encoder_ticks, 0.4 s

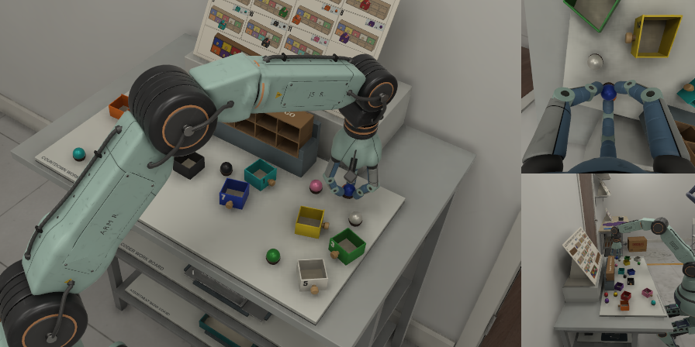R joints 23 23 70 6 73 -109, 536 -211 869, 1 0 -100, 9 100 0, 21, tips 0 -17 147, 16 10 147, -16 10 147. Torso joints 60. Base. Camera -250 -589 1732, 57 43 -70, 63 -78 3
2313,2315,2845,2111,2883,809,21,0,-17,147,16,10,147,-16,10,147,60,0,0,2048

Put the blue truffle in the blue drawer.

2227,2146,3085,2094,2807,902,6,0,-8,143,5,3,141,-5,3,141,60,0,0,2048
